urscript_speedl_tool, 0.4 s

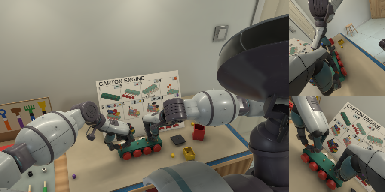R 45 755 769, 1 100 -1, -54 1 84, 0, tips 19 48 153, 26 63 155, 9 55 83. L -88 755 705, 7 100 3, -93 7 -36, 0, tips 24 -42 133, 28 -70 135, 9 -56 79. Base. Camera 822, 1 56 83, 100 -2 0

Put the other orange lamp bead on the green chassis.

speedl(in_tool([0.000, 0.000, 0.000, 0.00, 0.00, 0.00]), a=5) # right
rq_move(255) # right
set_thumb([0.001, 0.013, -0.002]) # right
set_index([0.001, -0.011, -0.003]) # right
set_middle([0.000, -0.001, -0.005]) # right
speedl(in_tool([-0.002, 0.000, 0.010, 0.03, 0.00, 0.02]), a=5) # left
rq_move(255) # left
set_thumb([0.000, 0.000, 0.000]) # left
set_index([0.000, 0.000, 0.000]) # left
set_middle([0.000, 0.000, 0.000]) # left
set_base([0.000, 0.000, 0.000])
